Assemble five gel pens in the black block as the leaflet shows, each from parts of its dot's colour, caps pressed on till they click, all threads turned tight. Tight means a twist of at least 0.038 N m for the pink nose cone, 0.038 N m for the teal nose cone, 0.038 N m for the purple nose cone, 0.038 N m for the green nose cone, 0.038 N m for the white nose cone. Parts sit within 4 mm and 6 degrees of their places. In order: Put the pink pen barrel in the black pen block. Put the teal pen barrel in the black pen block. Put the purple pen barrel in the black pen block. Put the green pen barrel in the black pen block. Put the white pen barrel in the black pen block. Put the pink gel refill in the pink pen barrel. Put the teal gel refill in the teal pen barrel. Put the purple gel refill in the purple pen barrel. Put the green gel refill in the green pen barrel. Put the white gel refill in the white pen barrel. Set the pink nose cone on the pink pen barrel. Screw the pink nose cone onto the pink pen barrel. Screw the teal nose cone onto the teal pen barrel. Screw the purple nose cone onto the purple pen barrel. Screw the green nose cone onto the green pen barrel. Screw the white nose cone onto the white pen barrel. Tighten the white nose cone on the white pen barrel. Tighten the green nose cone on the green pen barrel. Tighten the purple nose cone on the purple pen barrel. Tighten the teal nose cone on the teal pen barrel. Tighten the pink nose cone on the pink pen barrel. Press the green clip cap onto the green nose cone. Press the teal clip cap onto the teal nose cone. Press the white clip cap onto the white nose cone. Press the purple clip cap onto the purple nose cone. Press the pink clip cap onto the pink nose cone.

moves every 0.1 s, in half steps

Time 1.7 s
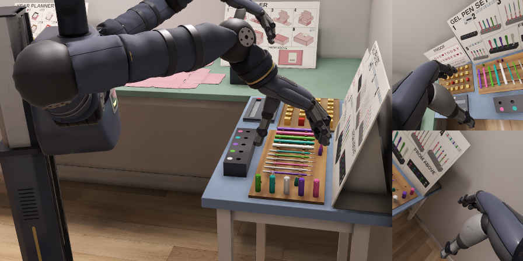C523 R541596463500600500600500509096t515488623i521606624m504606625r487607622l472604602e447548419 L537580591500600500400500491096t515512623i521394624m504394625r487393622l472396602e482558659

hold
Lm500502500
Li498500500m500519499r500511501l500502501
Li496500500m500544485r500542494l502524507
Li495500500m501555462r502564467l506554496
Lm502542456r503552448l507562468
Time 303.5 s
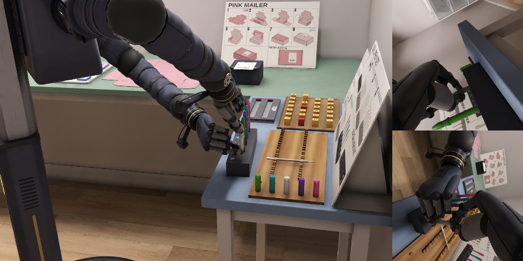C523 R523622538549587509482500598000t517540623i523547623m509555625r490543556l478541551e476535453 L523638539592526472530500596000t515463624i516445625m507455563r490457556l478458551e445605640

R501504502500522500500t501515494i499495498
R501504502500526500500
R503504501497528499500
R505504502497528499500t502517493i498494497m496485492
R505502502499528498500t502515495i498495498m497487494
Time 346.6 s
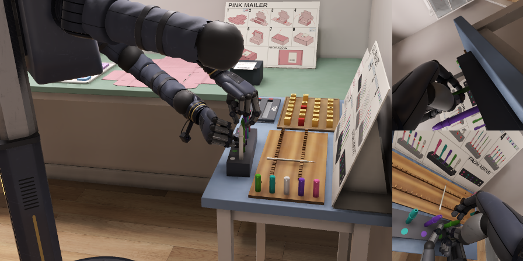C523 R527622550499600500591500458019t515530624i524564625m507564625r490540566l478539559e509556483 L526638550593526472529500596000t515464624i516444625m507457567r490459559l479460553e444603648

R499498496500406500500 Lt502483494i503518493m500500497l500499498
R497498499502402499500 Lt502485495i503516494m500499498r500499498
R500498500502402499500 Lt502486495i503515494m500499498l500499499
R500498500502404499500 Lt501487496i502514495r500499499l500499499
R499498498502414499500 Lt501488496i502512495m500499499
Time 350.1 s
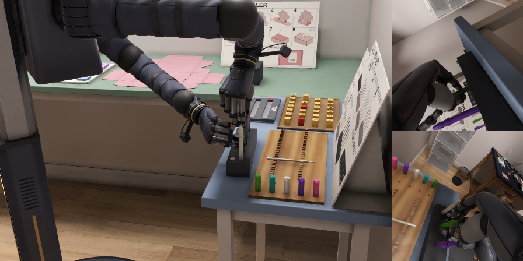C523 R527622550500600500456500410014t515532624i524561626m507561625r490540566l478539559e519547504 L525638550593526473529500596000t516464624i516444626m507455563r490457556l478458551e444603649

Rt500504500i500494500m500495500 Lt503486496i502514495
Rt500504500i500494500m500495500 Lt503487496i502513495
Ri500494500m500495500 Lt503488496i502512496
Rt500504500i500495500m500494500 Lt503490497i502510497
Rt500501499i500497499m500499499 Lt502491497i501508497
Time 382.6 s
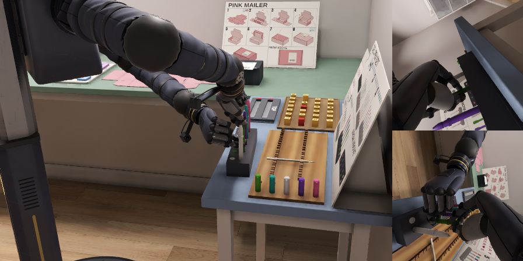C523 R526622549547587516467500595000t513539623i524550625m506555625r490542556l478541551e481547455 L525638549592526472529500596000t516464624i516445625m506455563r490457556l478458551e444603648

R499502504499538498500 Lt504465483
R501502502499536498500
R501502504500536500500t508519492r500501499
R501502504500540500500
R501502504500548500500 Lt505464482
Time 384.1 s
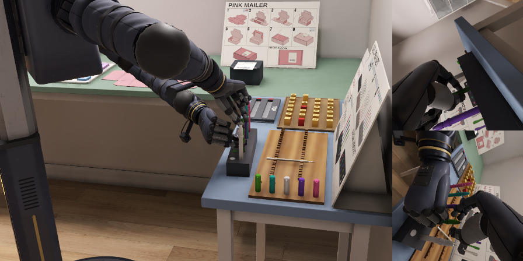C523 R526623549549587488524500597021t514529624i525565625m506565626r490541561l478540555e485551458 L525638549592526472529500596000t515464624i516446625m506455563r490457556l478458551e444603649

Rt501501500i499501500r500500502l500499504
Rr500500502l501499504
Ri500499500r500500502l500501503
Rt501500500r500500502l501500502
Rr500500502l500500501
Rr500500502
R499500498500488500500
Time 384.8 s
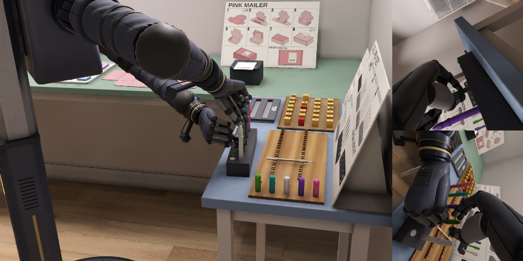C523 R526623549549587488524500597020t515529624i524565626m506565626r490541565l479539560e485551458 L525638549592526472529500596000t515464624i516446625m506455563r489457556l478458551e444603649

R499500496500472500500r500499501
R501500496500462500500
R501500496500460500500 Lt506464482i507533481
R501500496503460501500
R501500497502462499500
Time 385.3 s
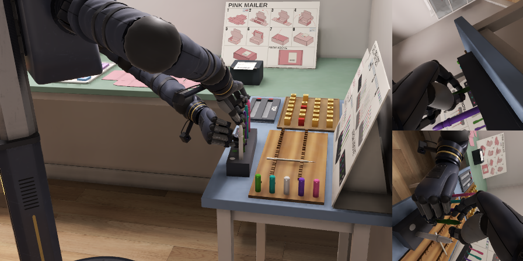C523 R526623549549587504491500600020t515529624i524564626m506565626r490540566l478539560e481547455 L525638549592526472529500596000t515464624i516445625m506455563r489457556l478458551e444603649

R501500497500464500500
R501500497500466500500
R501500497500466500500
R501500497500464500500
R501500497500456500500
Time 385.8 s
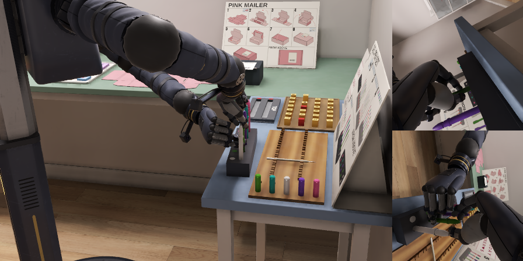C523 R526623548546587520459500591020t515529624i524564626m506565626r490540566l478539560e481547455 L525638549592526472529500596000t515463624i516445625m506455563r490457556l478458551e444603649

R503500497500444500500
R506498498500432500500
R506500498500420500500e550524534
R506500498500410500500
R508500497500406500500
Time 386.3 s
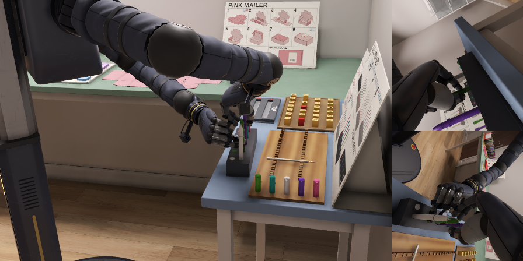C523 R527622548523586545411500545020t515529624i523564626m506565626r490540566l478539560e492553463 L525638549592526472529500596000t515463624i516445625m506455563r490457556l478458551e444603648

R508504497498406501500t500501500i500498500m500498500e571528571
R506502500498432501500t500505500i500495500m500494500e554516558
R503500501498472501500
R497502499497494499500t500505500i500494500m500494500
Rt500504500i500494500m500494500
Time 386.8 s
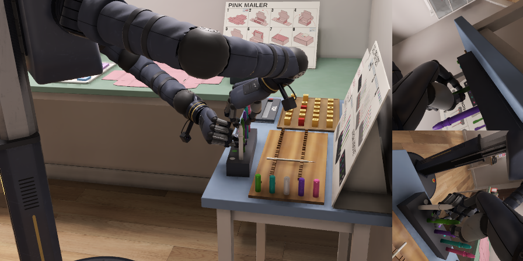C523 R527622548499586550400500498009t515534624i524559626m506559626r490540566l478539560e502557474 L525638550592526472529500596000t515463624i516445625m506455563r489457556l478458551e444603649

R500500500t500504500i500494500m500494500
Ri500497500m500494500
Rt500505498i499496498m500498498
Rt501514495i498493497m500495496r500501498l501501498
Rt502519493i498491496m500493495r500500497
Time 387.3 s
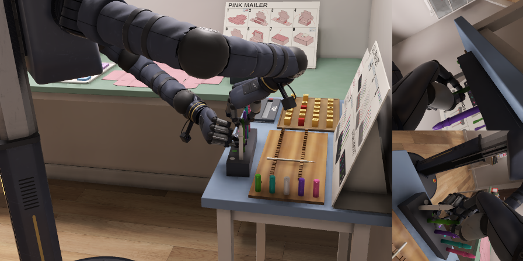C523 R527622548499587550400500498003t515536624i524555626m506554625r490540565l479539559e502557474 L525638550592526472529500596000t515463624i516445625m506455563r489457556l478458551e444603649

Rt501515495i498492497m500494497l501501497
R498500501500512500500r500500497
R496500501500530500500t501513495r500500497l500500498
R494500500500550500500r500500497l500500498
R494500500500564500500
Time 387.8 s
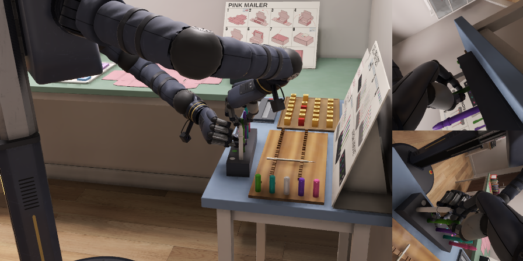C523 R527622548510587549402500520002t515538624i523555625m507554625r490540561l479540555e497555468 L525638550592526472529500596000t515463624i516445625m506455563r489457556l478458551e444603649

R492500501502570499500t502515495m499493497r500500497l500501498
R492500503502572499500t503517494i498491497m499492496l500501498
R493500505500574500500t505519492i498491496m499490495r500501497l500501498
R495500504500572500500t506520492l500501498
R497500503502564499500i499493497
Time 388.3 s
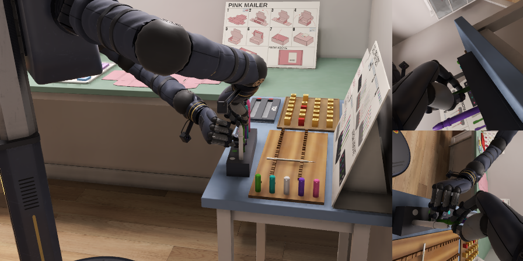C523 R526623548538587531437500577000t512538624i523552624m506554625r490541557l478541552e484549457 L525638550592526472529500596000t515463624i516445625m506455563r489457556l478458551e444603649

R497500503502552499500t508520492i499494498r499501499
R498500505500544500500i499495498l500500499
R499500504500542500500t507514495i499498499m499492496r499502499
R499502504502540499500t506515495i499496499m499490495
R499502504500536500500t506517494i498495498m499489494
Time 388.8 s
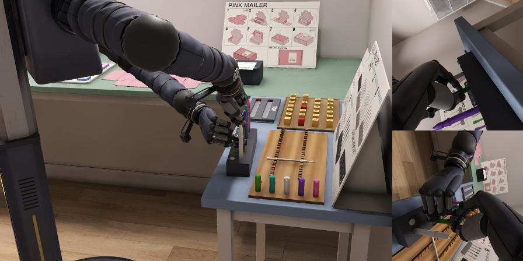C523 R526623549548587513475500597000t514538623i524551624m506555626r490543556l478542551e480547455 L525638550592526472529500596000t515464624i516445625m506455563r490457556l478458551e444603649

R499500503500534500500t507519493m499488494
R499502504500536500500t507519492m499488493
R501502504500544500500
R502500506500550500500
R504500505499546498500t503512496i500498499m500491496
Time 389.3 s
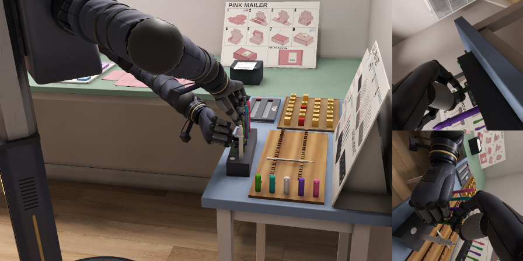C523 R525623549549587494513500599000t516540623i523550624m506556625r490543556l478542551e483549456 L525638550592526472529500596000t515463624i516445625m506455563r489457556l478458551e444603649

R505500502501526497500t500502500i500499500m500497499
Rt497496501i500502500m500501500
R501500497500502500500t497495501i500503500m499502500
Rt498495500i500504500m499503500
Rt499493500i500507500m500506499r500500501l500500501
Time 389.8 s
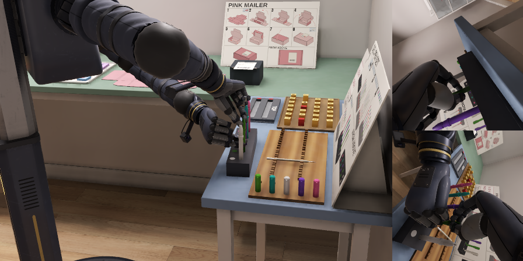C523 R525622549548587489524499597003t517537624i523553624m506558626r490543556l478542551e485551457 L526638549592526472529500596000t515463624i516445625m506455563r489457556l478458551e444603648

Rt498491500i500509501m500507500r500498504l500499504
Ri501509501r500499503l500499503
Rt499497500m500502500r500498506l501498505
Rt500500501l501500503
Rr500500504l500500503
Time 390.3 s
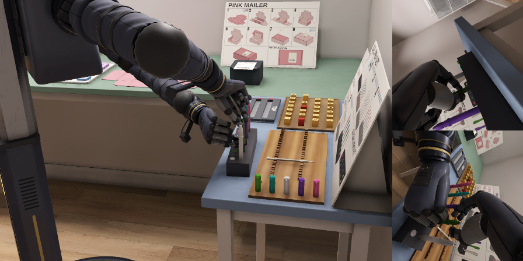C523 R526622549548587488524499597020t515529624i524563625m506564625r490540562l478540556e485551457 L525638549592526472529500596000t515463624i516445626m506455563r489457556l478458551e444603649

Rr500500502l500500502
Rr500500502
Ri500501500r500500502l501500501
Rr500500502l501500501
R498500501498496501500 Lt504476490i504523489
R499500498499480504500 Lt501494498i501506498
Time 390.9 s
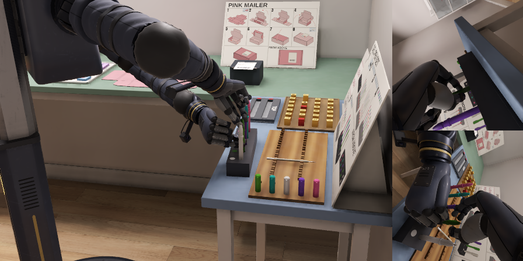C523 R525623549548587489521500598020t515529625i524564625m506564625r490541566l479540559e485551457 L525638549592526472529500596000t515463624i517445626m506455563r490457556l478458551e444603649

R501498497500466506500l500499501 Lt500501500i500499500
R501494497500462506500 Lt500503500i499498500
R501494497501462508500 Lt500503500i499497500
R503494497500462506500 L492498503t500504500i499495500m500500501r500500501l500500501
R503492497500462506500 L485494505t500505500i499494500m500502504r500502504l501502503
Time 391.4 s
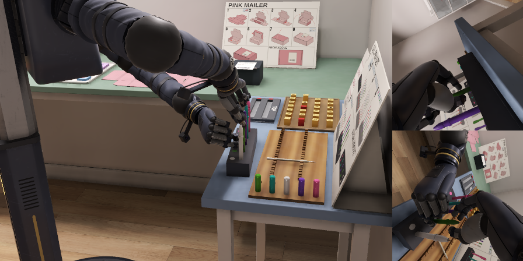C523 R526621549543590506485501599020t515529625i524564625m506564625r490540566l478539560e481547455 L524638550592526472529500596006t515468624i516440626m506455564r490457556l478458552e444603649

R502490499500462506500 L479492507t500503500m500501503r500501504l501503504
R500490500498462507500 L479494507m500501507r500502506l500501504
R501490502496458508500 L484496516m500500505l500500502
R503486503495440510500 L495496542m500500503r500500504l500500502
R506478506494422513500e558518539 L510500560m500500502r500500502
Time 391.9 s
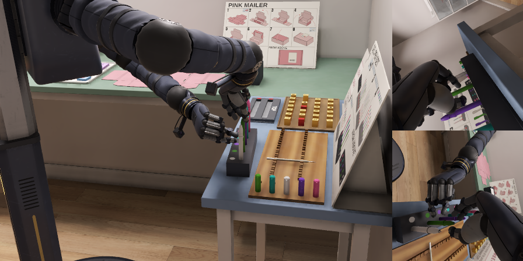C523 R526618549530593520442500581020t515529625i524564625m506564625r490540566l478539560e485549458 L521636557592526472529500596009t515470624i515436626m506457571r490459563l478460556e441603656

R509478514492414513500e575518559 L523504547m500500502r500500502l500500502
R510480518487412511500 L527504524r500500502
R510488518484414508500 L517502507m500500502
R511492519485414505500 Lm500500502l501500501
R510494524484414501500
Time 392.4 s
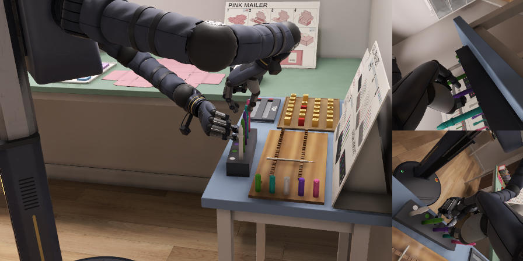C523 R527614554505597524402499521020t515529625i524564625m506564625r490540566l478539560e506555478 L525637561592526472529500596009t515470624i515436626m507457573r490459566l478460558e441601658

R509496526483414500500e564504605
R507498527482414496500e552498601 Ll500501501
R509502525481416494500e541490594
R505506521482416491500e535464588
R503506516485414488500e527444577 Ll501500500
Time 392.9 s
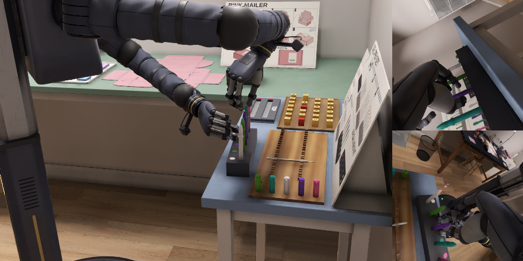C523 R529614560495600507423500437020t515529625i524564625m506564625r490540566l478539560e519552504 L525637561592526472529500596009t515470624i515436626m507457574r490459566l478461559e441601658

R501504510489414487500e519438561
R499504504492426488500e509448545 L498500501
R500502500494458494500
hold
hold
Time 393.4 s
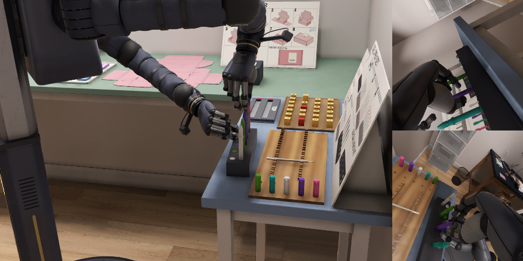C523 R530615561500600500457500410020t515529625i524564625m506564625r490540566l478539560e522542514 L525637562592526472529500596009t515470624i515436626m507457574r490459566l479461559e442601659

hold
R497510499 L502500499
R497520499502500499500 L506502498
R499526498 L509502497
R501526497 L509504497
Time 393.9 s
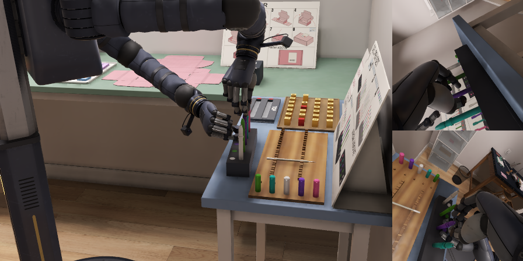C523 R529619560500600500456500410020t515529625i524564625m506564625r490540566l478539560e522544514 L526638561592526472529500596009t515470624i515436626m507457574r490459566l479461559e442602658

R502518499 L509502497
R498512501 L508502497
L506500500
hold
L502500499
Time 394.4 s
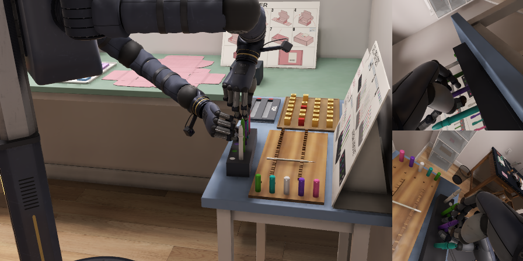C523 R529622560500600500456500410020t515529625i524564625m506564625r490540566l478539560e522546514 L528638561592526472529500596009t515470624i515436626m507457574r490459566l479461559e443601656

Lt500496500i501506500
Lt500495500i501507500
Lt500495500i501507500
Lt500495500
Lt500497499i500506498
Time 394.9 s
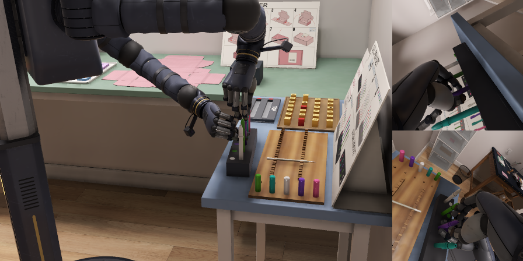C523 R529622560500600500456500410020t515529625i524564625m506564625r490540566l478539560e522546514 L528638561592526472529500596001t515465625i516442626m507457574r490459566l479461559e443601656

Lt501489496i502514495m500500498r500500498l500500499
Lt502482493i504520491m500500497r500500497l500500497
Lt502483494i503516493m500500497l501500497
Lt502483493i501518492m500500497r500500497
Lt501481492i498519491m500500497r500500497l501499498
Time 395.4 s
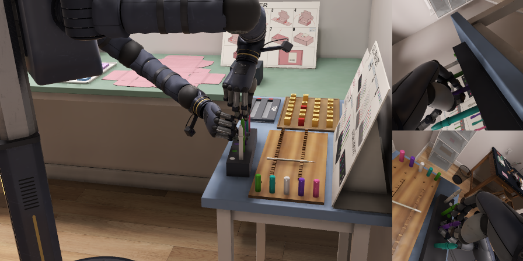C523 R530622560500600501456500410020t515529625i524564625m506564625r490540566l478539560e522546514 L529638561592526472529500596000t515463623i516446625m507457570r490460562l479461556e443601656

Lt502480492m500500497l500500498
Lt502485495i503515494
Lt501495499i501505498m500500501r500500501l500500501
Lt500501500i499499500m500500502
Lt500502500i499498500
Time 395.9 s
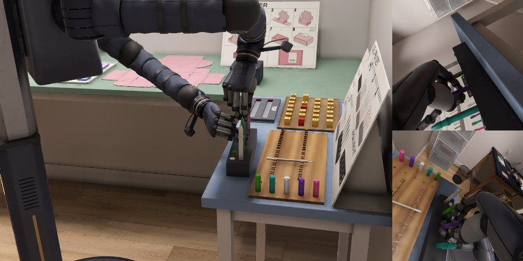C523 R529622560500600500456500410020t515529625i524564625m506564625r490540566l478539560e522546514 L528638561592526472529500596000t515465624i516444625m507457570r490460562l479460556e443601656

Lt500503500i499498500
Lt500504500i499497500
hold
Lt500501500i499497500
Lt500501500i499496500m500500502r500500502l500500502
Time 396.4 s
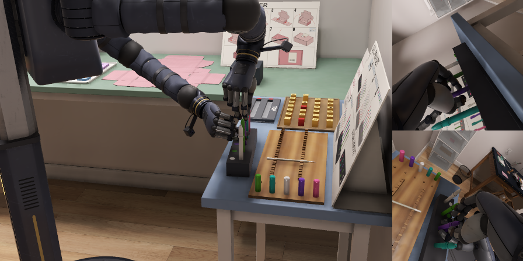C523 R529622560500600500456500410020t515529625i524564625m506564625r490540566l478539560e522546514 L528638561592526472529500596005t515469624i516440625m507456570r490460562l479460556e443601656

L500500500
Li500497500m500500502r500500502
Lt500501500i500498500m500500502r500500502l500500501
Lr500500502l500500501
hold
hold
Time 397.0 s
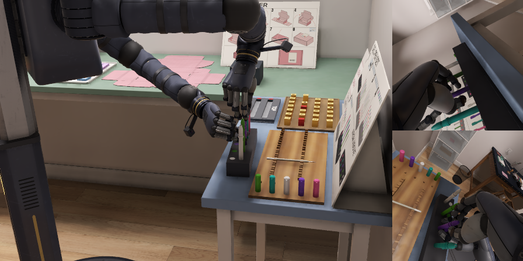C523 R529622560500600500456500410020t515529625i524564625m506564625r490540566l478539560e522546514 L528638561592526472529500596008t515470624i515437625m507456574r490460566l478460558e443601656

Ll501501501
hold
hold
L498500501
L492498503
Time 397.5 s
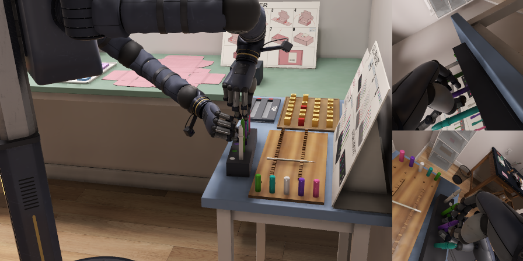C523 R529622560500600500456500410020t515529625i524564625m506564625r490540566l478539560e522546514 L528638561592526472529500596008t515470624i515437625m507456574r490460566l479461559e443601656

L485496505
L483496506
L484494503
hold
L498498501
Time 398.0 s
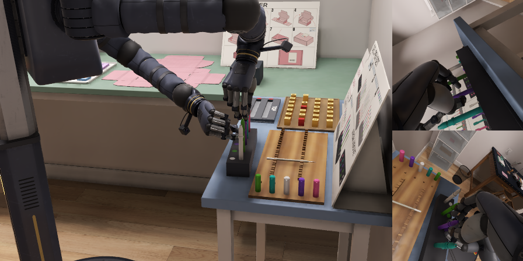C523 R529622560500600500456500410020t515529625i524564625m506564625r490540566l478539560e522546514 L524637562592526472529500596008t515470624i515437625m507456574r490460566l479461559e441602659

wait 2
L502502499
L506502498
L509502497
L512502498
L510502499
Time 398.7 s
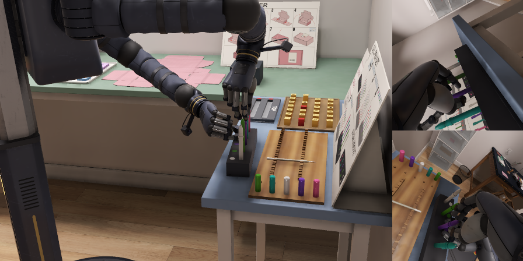C523 R529622560500600500456500410020t515529625i524564625m506564625r490540566l478539560e522546514 L526638561592526472529500596008t515470624i515437625m507456574r490460566l479461559e442601658

L508502497
L506502498502500499500
L504502499
L502500499
hold
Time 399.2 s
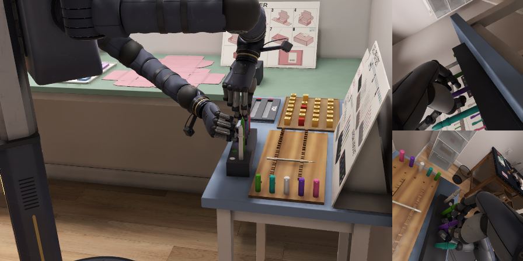C523 R529622560500600500456500410020t515529625i524564625m506564625r490540566l478539560e522546514 L528638561592526472529499596008t515470624i515437625m507456574r490460566l479461559e443601656

Lt500497500i500504500
hold
Lt500497500i500505500
Lt500497500i501505500
hold
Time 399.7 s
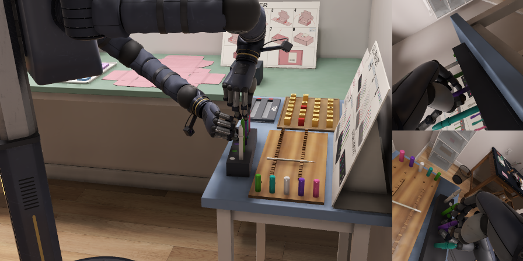C523 R529622560500600500456500410020t515529625i524564625m506564625r490540566l478539560e522546514 L528638561592526472529499596002t515466624i516442626m507456574r490460566l479461559e443601656

Lt500497501
Lt500497499i500505498
Lt501488496i502513495m500500498r500500497l500499498
Lt502480492i504521491m500500497l501500497
Lt502480492m500500497r500500497
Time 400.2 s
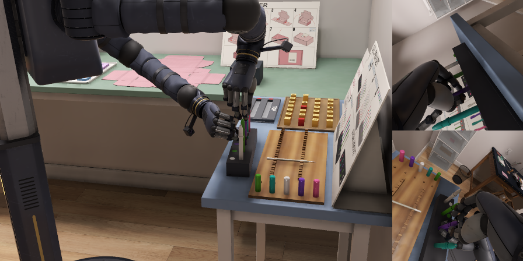C523 R529622560500600500456500410020t515529625i524564625m506564625r490540566l478539560e522546514 L528638561592526472529499596000t515465624i516445625m507456571r490460563l479461557e443601656

Lt502479492i504520491m500500497r500500497l501500498
L498500501i504520491m500500497r500500497l500500498
Lm500500497l500500498
Lm500500497r500500497l500500498
hold
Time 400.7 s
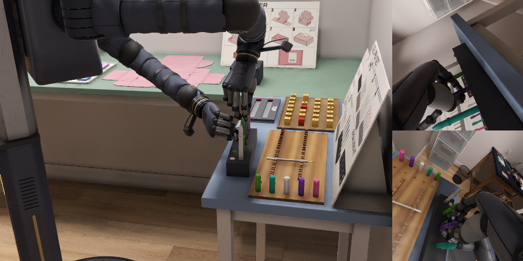C523 R529622560500600500456500410020t515529625i524564625m506564625r490540566l478539560e522546514 L528638561592526472529499596000t515464624i516445625m507456567r490460560l479461554e443601657

Lm500500497r500499497l500499498
hold
R501500502 Lm500500497l500499498
R501498504 Lm500499498r500499499
R499498504
hold
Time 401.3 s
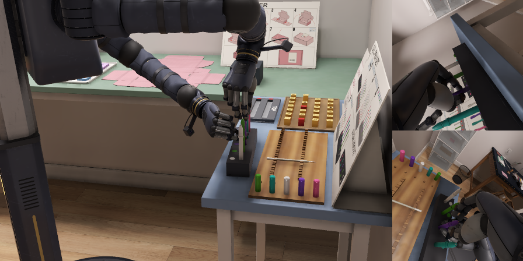C523 R530621561500600500456500410020t515529625i524564625m506564625r490540566l478539560e522546515 L528638561592526472529499596000t515464624i516445625m507455563r490459557l478459552e443601657

Lm500500499r499499499l500499499
Rt500505499i500497500m500496500
Rt500506499
Rt500505500i500496500m500495500
Rt500503500i500496500m500495500
